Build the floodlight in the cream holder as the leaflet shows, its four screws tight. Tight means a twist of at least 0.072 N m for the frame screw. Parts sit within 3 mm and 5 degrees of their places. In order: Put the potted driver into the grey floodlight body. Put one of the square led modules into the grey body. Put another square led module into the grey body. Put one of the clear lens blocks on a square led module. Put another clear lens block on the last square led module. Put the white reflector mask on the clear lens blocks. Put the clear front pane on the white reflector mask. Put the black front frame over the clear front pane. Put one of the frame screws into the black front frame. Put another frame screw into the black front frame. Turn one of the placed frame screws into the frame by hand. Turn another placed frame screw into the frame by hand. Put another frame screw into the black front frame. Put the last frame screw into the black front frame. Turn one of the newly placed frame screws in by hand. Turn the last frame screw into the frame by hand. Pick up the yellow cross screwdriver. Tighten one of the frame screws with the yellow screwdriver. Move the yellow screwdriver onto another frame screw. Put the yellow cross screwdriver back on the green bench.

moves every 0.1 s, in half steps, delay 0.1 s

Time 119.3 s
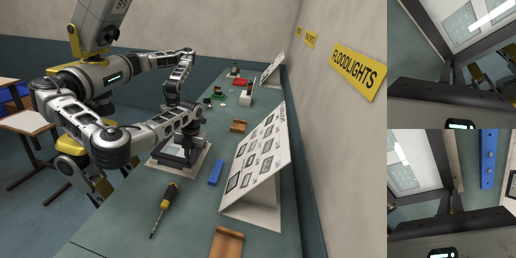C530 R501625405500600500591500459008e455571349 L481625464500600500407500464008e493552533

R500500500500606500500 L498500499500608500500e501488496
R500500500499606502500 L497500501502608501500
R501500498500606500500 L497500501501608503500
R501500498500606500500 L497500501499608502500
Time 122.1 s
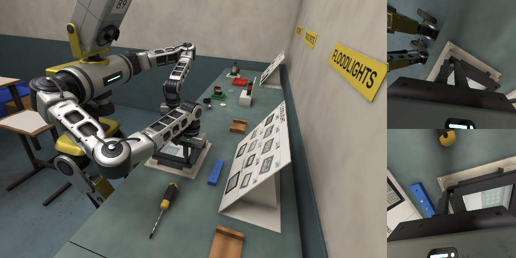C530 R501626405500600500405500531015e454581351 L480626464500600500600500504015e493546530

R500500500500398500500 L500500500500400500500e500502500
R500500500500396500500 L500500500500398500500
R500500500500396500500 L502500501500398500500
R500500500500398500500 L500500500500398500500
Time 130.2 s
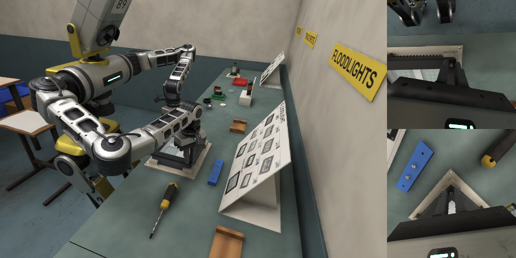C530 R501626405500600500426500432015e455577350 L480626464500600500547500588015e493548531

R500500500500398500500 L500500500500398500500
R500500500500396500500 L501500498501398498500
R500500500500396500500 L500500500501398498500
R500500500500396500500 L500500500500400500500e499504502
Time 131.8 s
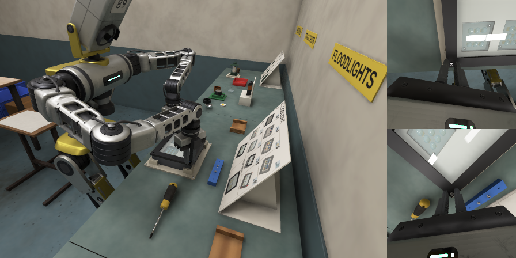C530 R501626405500600500572500570015e456568349 L480626464500600500452500412015e493554533

R500500500500396500500 L500500500501400498500e501504498
R500500500500398500500 L500500500500400500500
R500500500500398500500 L500500500500398500500
R500500500499404502500 L500500500500404500500e500502500
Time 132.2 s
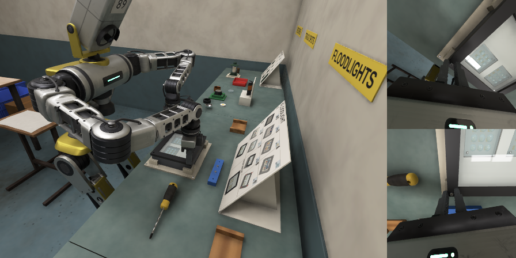C530 R501626405500600500491500600015e456566349 L480626464500600500536500407015e493556533

R500500500499440502500 L500500500500442500500
R500500500500480500500 L500500500500480500500
hold
R500500500500500500500
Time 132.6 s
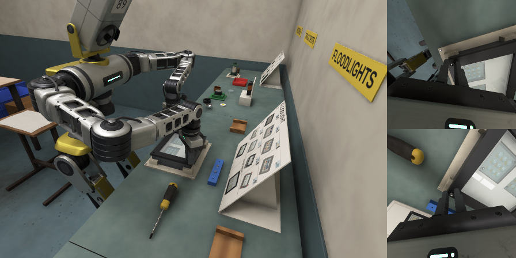C530 R501626405500600500456500590015e456566349 L481626464500600500567500426015e493556533

hold
R500500500500500500485 L500500500500500500485
hold
hold
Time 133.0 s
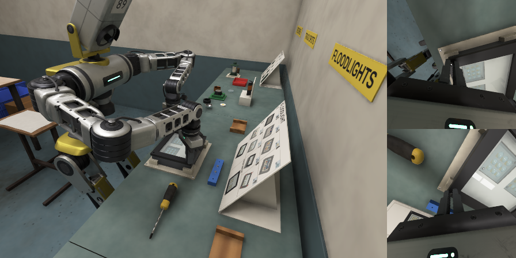C530 R501626405500600500456500590008e456566349 L481626464500600500567500426008e493556533

hold
R500500500500508500500 L498500499500508500500
R500500500500544500500 L498500499500544500500
R500500500500582500500 L500500500499582502500
R500500500500600500500 L500500500499598502500
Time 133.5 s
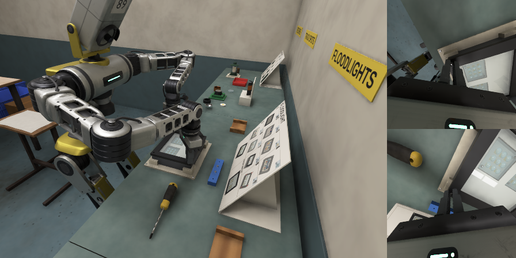C530 R501626405500600500470500595008e456566349 L481626464501600500556500417008e493556533

R500500500500604500500 L500500500500602500500e501490498
R501500498500604500500 L500500500500602500500
R501500498500602500500 L500500500500602500500
R501500498500602500500 L498500499500602500500e501490496
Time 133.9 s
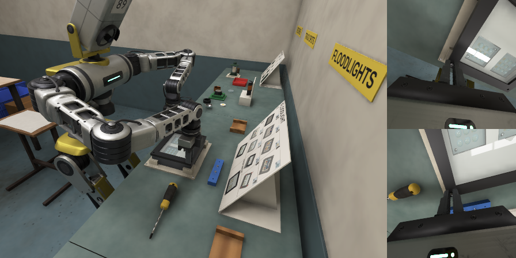C530 R501626405500600500554500584008e456568349 L481626464500600500473500404008e493554533

R501500498498604499500 L498500499500602500500
R501500498498604499500 L498500499500602500500
R499500497500604500500 L498500499500602500500
R499500497500604500500 L498500499500602500500e501492498
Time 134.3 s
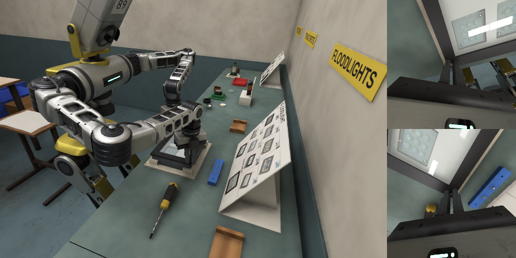C530 R501626405500600500595500531008e456569349 L481626464500600500418500443008e493553532

R499500497498604499500 L498500499500602500500
R499500497498602499500 L498500499499602502500
R499500497500602500500 L498500499499602502500e500490494
R499498497500604500500 L498500499500602500500
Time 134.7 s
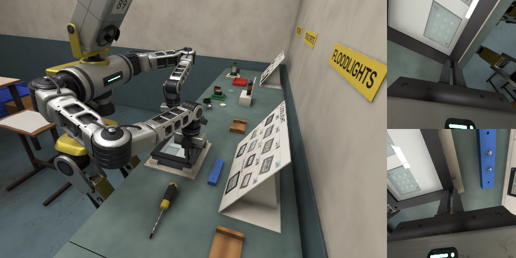C530 R502626405500600500589500454008e456571349 L481626464500600500401500517008e493552532

R497498497499604502500 L498500499500602500500
R496500499499604502500 L498500499502602501500
R496500499499602502500 L498500499502602501500e503492499
R496500499500602500500 L498500499499600502500
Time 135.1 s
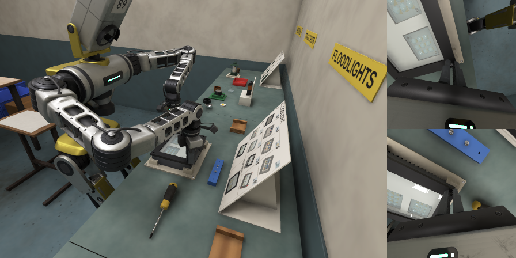C530 R502626405500600500529500404008e455573349 L481626464501600500442500582008e493550531

R496500499500604500500 L498500499499600502500
R496500499499604502500 L498500499499602502500e499492496
R496500499499602502500 L498500499500602500500
R497500501499602502500 L497500501500602500500
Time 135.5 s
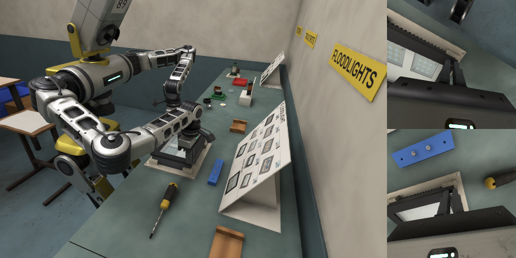C530 R502626405501600500452500412008e455576350 L481626464500600500516500599008e493549531

R497500501499604502500 L497500501500602500500
R497500501500604500500 L497500501502602501500e502490494
R497500501500602500500 L497500501502602501500
R497500501500602500500 L497498501502602501500
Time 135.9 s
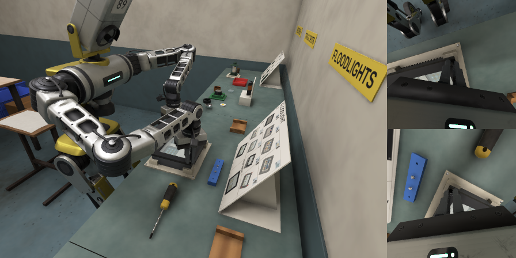C530 R502626405500600500404500472008e454579351 L481626464500600500581500559008e493547531

R497500501500596500500 L497498501500594500500
R499500502500560500500 L497498501500558500500
L497498501500520500500
hold
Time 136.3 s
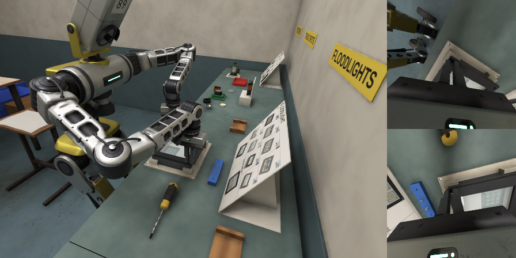C530 R501626405500600499407500536008e454581351 L481626464501600500600499499008e493547531

hold
R499500502502500501510 L497498501501500503510
R499500502502500501507 L497498501501500503507
hold
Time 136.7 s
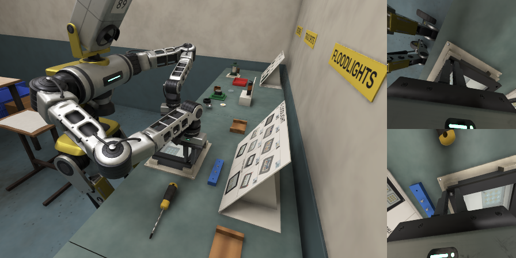C530 R501626405499600500407500537017e454581352 L481626464500600500600500497008e493547530

L497498501500498500500
hold
hold
R501500498500476500500 L503500499500476500500e501494498
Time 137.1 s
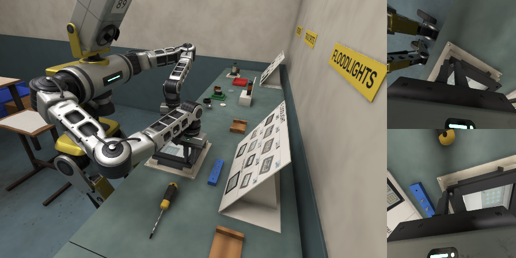C530 R501626405500600500407499537015e454581352 L480626464500600500600500497015e493547531

R501500498500434500500 L503500499500434500500
R500500500500406500500 L500500500500408500500
R500500500500398500500 L499502502500400500500
R500500500500398500500 L500500500500398500500e499502502
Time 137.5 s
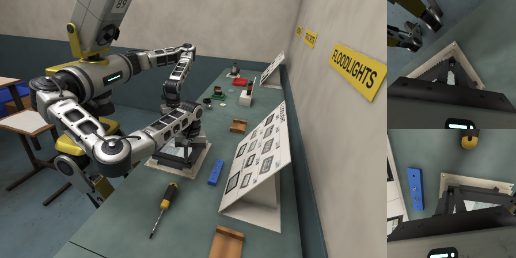C530 R501626405499600500401499485015e454579351 L480626464500600500588500547015e493547531

R500500500501396498500 L500500500500398500500
R498500499500396500500 L500500500500398500500
R500498500500398500500 L502500501500398500500
R502500501500398500500 L500500500500398500500e500504500
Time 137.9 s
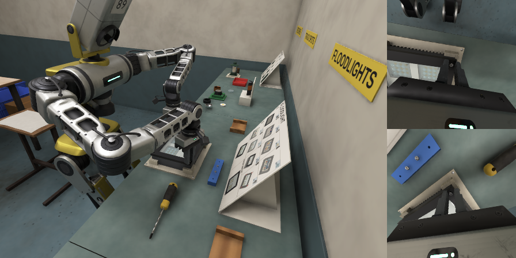C530 R501626405500600500449500414015e455576350 L480626464500600500520500598015e493549532

R500500500500396500500 L500500500500398500500
R500500500500396500500 L500500500500400500500
R500500500500396500500 L500500500500398500500e500502500
R500500500500396500500 L500500500500398500500
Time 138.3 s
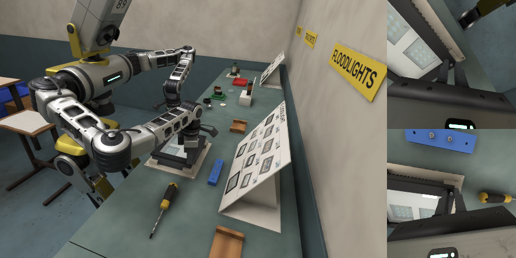C530 R501626405500600500516500401015e455574350 L480626464500600500454500589015e493550532

R500500500500396500500 L500500500500398500500
R500500500500396500500 L500500500500398500500
R500500500502398501500 L500500500500398500500e500500500
R500500500502398501500 L500500500500398500500
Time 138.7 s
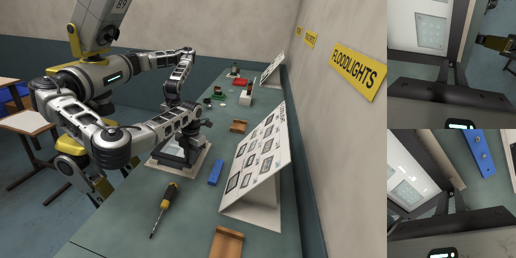C530 R501626405500600500582500443015e455571349 L480626464500600500405500530015e493551532

R500500500500396500500 L500500500500400500500
R500498500500396500500 L500500500500400500500
R500500500500396500500 L500500500500398500500
R500500500500396500500 L500500500501398498500e501504498
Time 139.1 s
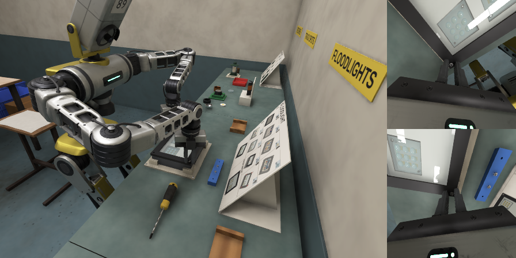C530 R501626405500600500598500518015e456569349 L480626464500600500411500455015e493553533

R500500500500398500500 L500500500500398500500
R500500500500398500500 L500500500500398500500
R500500500500396500500 L500500500500398500500e500502500
R500500500500396500500 L500500500500400500500
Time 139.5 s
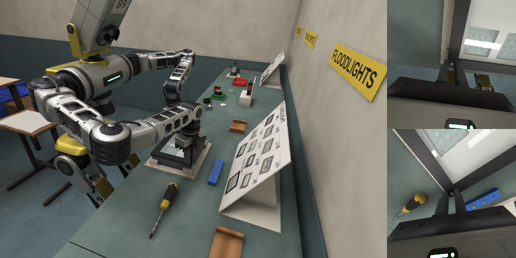C530 R501626405500600500548500588015e456567349 L480626464500600500478500402015e493554533

R500500500500396500500 L500500500500400500500
R500500500500396500500 L500500500502398501500
R500500500500398500500 L500500500500398500500e500502500
R500500500500422500500 L500500500500422500500
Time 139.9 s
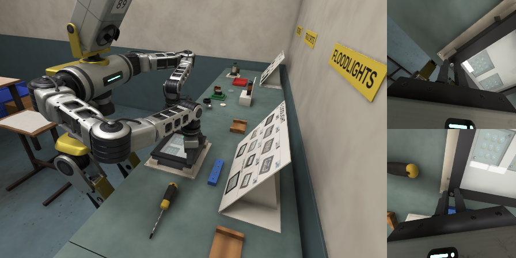C530 R501626405500600500471500596015e456566348 L480626464500600500553500415015e493556533

R500500500500462500500 L500500500500462500500
hold
hold
R500500500500500500485 L500500500500502500485
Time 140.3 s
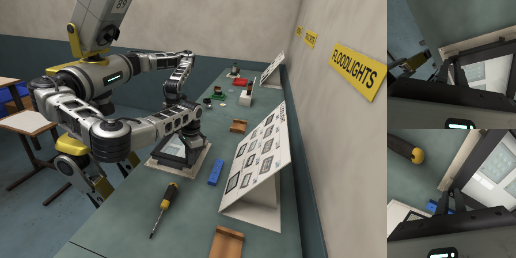C530 R501626405500600500455500589015e456566348 L480626464500600500566500425015e493556533

hold
hold
hold
hold
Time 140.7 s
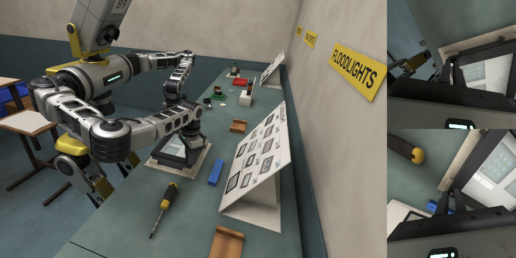C530 R501626405500600500455500589008e456566348 L481626464500600500566500425008e493556533

hold
R500500500500508500500 L500500500500506500500
R500500500500544500500 L500500500500542500500
R500500500500584500500 L500500500500582500500
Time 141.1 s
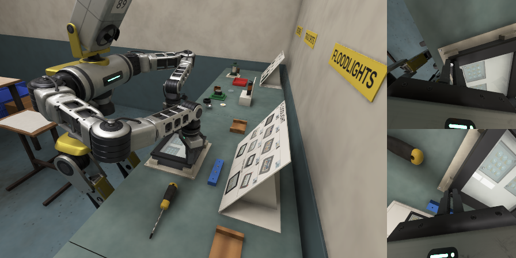C530 R501626405500600500461500592008e456566348 L481626464500600500561500421008e493556533

R500500500500600500500 L500500500500598500500
R500500500500602500500 L500500500500602500500e501492498
R500500500500604500500 L500500500500602500500
R501500498500604500500 L500500500500602500500
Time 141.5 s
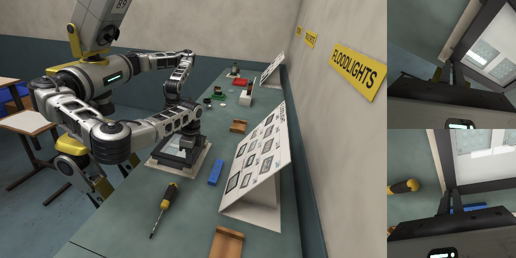C530 R501626405500600500535500594008e456567349 L481626464500600500491500400008e493555533

R501500498500604500500 L500500500500602500500e501488496
R501500498500604500500 L500500500500600500500
R501500498500604500500 L498500499500600500500
R499500497500604500500 L498500499500602500500
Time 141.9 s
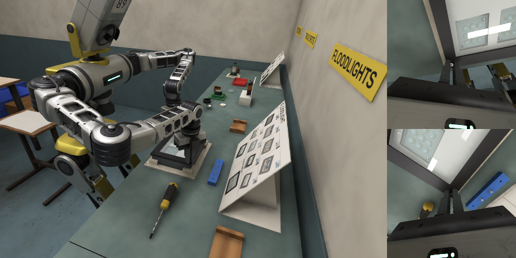C530 R501626405500600500592500540008e456569349 L481626464500600500424500435008e493553532

R499498497500604500500 L498500499500602500500e501492498
R499500497499604502500e500502500 L498500499500602500500
R499500497499604502500 L498500499500602500500
R499500497498604499500 L498500499499602502500
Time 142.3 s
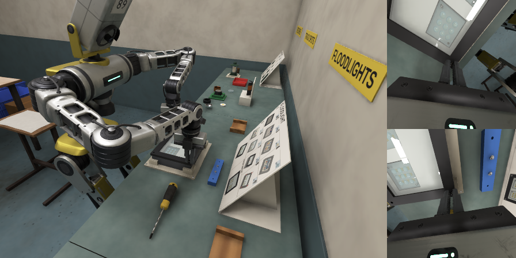C530 R502626405500600500593500463008e456570349 L481626464500600500400500508008e493552532

R499500497498604499500 L498500499499602502500e499492496
R498500499499602502500 L498500499500602500500
R498500499499602502500 L498500499500602500500
R498500499500604500500 L498500499502602501500
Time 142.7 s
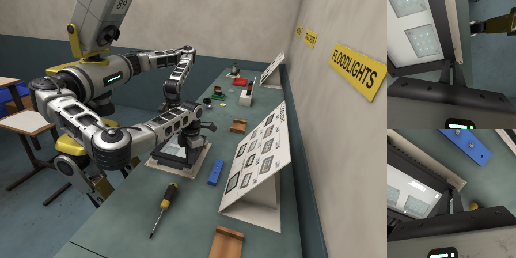C530 R502626405500600500530500404008e455573349 L481626464500600500442500582008e493550532

R498498499500604500500 L498500499502602501500e503490499
R498498499500604500500 L498500499499600502500
R498498499500604500500 L498500499499600502500
R498498499500604500500 L498500499500602500500e501492498
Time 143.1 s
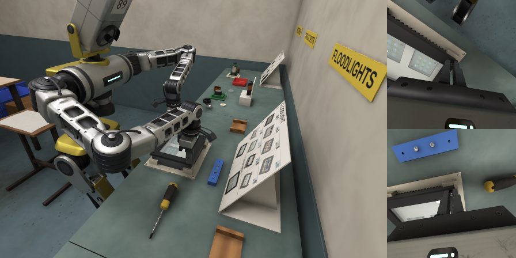C530 R502626405500600500461500408008e455574349 L481626464500600500506500600008e493549531

R498498499500604500500 L497500501500602500500
R498500499500604500500 L497500501502602501500
R497500501500604500500 L497500501502602501500
R497500501500602500500 L497498501501602503500e501490498
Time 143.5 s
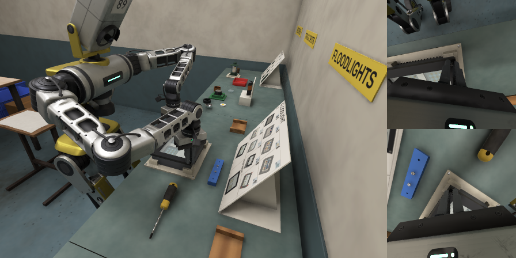C530 R502626405500600500407500463008e454577350 L481626464501600500575500566008e493548531

R497500501500602500500 L497498501499602502500
R497500501502596501500 L497498501500594500500
R499500502502560501500 L497498501500558500500
R500500500499520502500 L497498501502520501500
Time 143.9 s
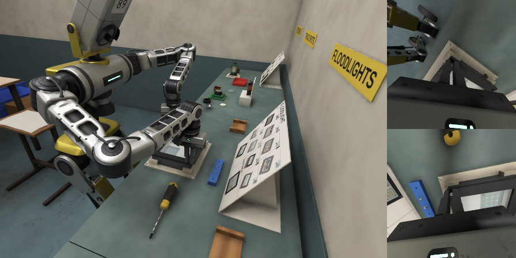C530 R501626405500600500407500536008e454580351 L481626464500600500600500499008e493547531

hold
R500500500500500500500
hold
R499500502500500500510 L497498501500498500510
R499500502500500500507 L497498501500498500507
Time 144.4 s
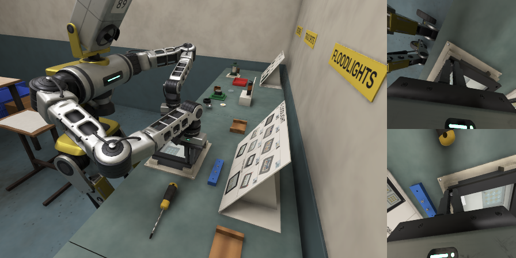C530 R501626405500600500407500538008e454580351 L481626464500600500600500497008e493547530

hold
hold
R501500498500492500500 L503500499500492500500
R501500498500454500500 L502500501500454500500e499498496
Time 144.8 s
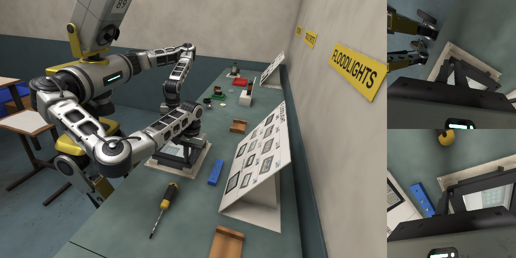C530 R501626405500600500407500537015e454580351 L480626464500600500600500499015e493547530

R500500500500414500500 L500502500500414500500
R500500500500396500500 L500500500500396500500
R500500500502394501500 L500500500500392500500
R500500500502394501500 L500500500500392500500e499502502
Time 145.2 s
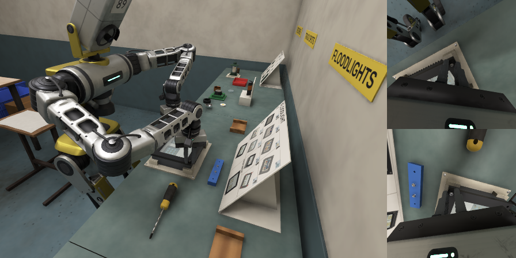C530 R501626405500600500404500474015e455578351 L480626464500600500581500559015e493547531

R500500500500392500500 L500500500500392500500
R500500500500392500500 L500500500500392500500
R500500500500392500500 L500500500500392500500
R500500500500392500500 L500500500500392500500e499504502
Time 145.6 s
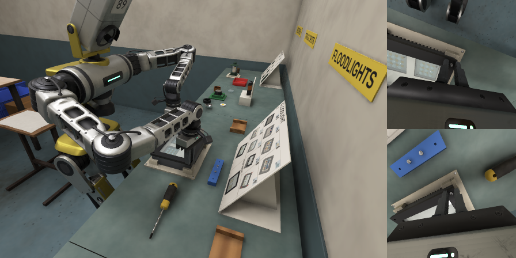C530 R501626405499600500454500411015e455575350 L480626464500600500511500599015e493549531

R500500500500392500500 L502500501501392498500
R500500500500394500500 L500500500501392498500
R500500500502394501500 L500500500500392500500e500502500
R500500500502392501500 L500500500500392500500
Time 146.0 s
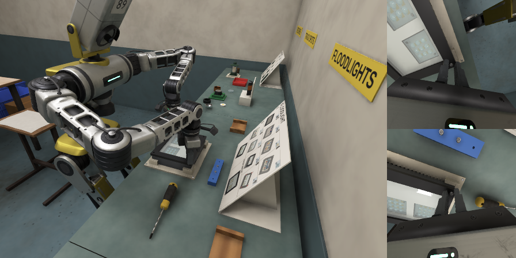C530 R501626405500600500543500410015e455572349 L480626464500600500427500568015e493550531

R500500500500392500500 L500500500500392500500
R498500499500392500500 L500500500500392500500
R499498502500392500500 L500500500500392500500e499504502
R500500500500394500500 L500500500501392498500
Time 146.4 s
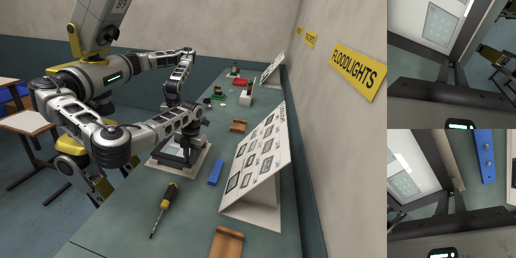C530 R501626405500600500592500461015e456570349 L480626464500600500400500503015e493552532

R500500500500394500500 L500500500501392498500
R500500500500392500500 L500500500500392500500
R500500500502392501500 L500500500500392500500e499504502
R500500500502392501500 L500500500500392500500
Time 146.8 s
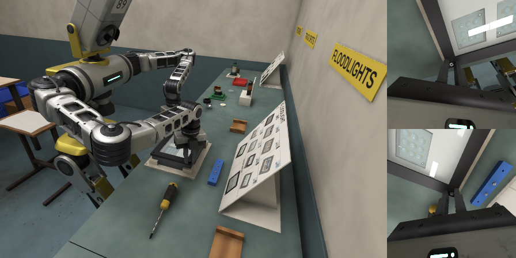C530 R501626405500600500587500550015e456568349 L480626464500600500438500421015e493554533

R501500498500392500500 L500500500501392498500
R500500500498394499500 L500500500501392498500e501504498
R500500500500394500500 L500500500500392500500
R500500500500392500500 L500500500500392500500
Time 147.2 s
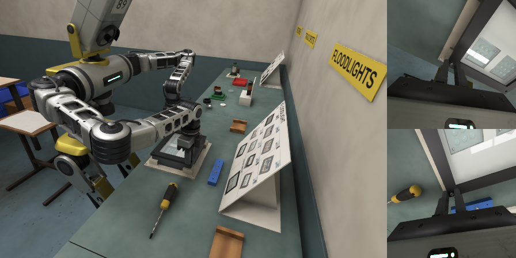C530 R501626405500600500523500597015e456567348 L480626464500600500516500401015e493555533

R500500500500392500500 L500500500500392500500
R499500502500392500500 L500500500500392500500e499502502
R500500500500400500500 L500500500500398500500
R500500500500438500500 L500500500500438500500
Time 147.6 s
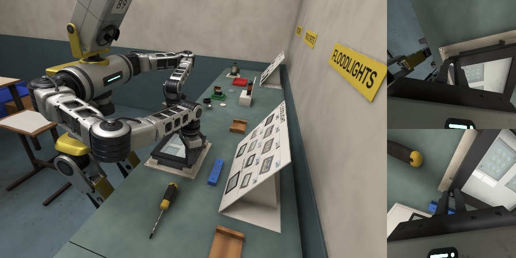C530 R501626405500600500446500584015e456565348 L480626464500600500583500444015e493556533

L500500500500480500500
hold
L498500499500500500500
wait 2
R500500500500500500485 L500500500500500500485
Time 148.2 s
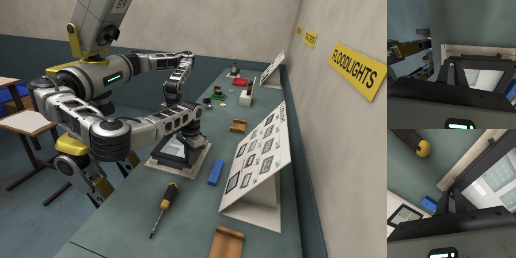C530 R501626405500600500438500579015e456565348 L480626464500600500588500452015e493557533

hold
hold
hold
hold
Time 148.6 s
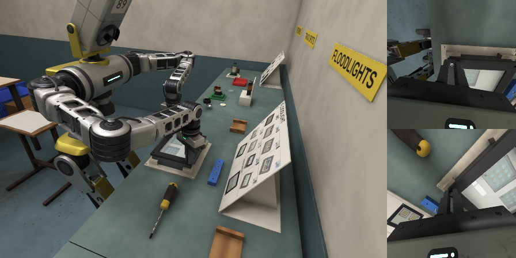C530 R501626405500600500438500579008e456565348 L480626464500600500588500452015e493557533

hold
R500500500500506500500 L499500502502508501500
R500500500500544500500 L499500502502544501500
R500500500500584500500 L499500502500582500500
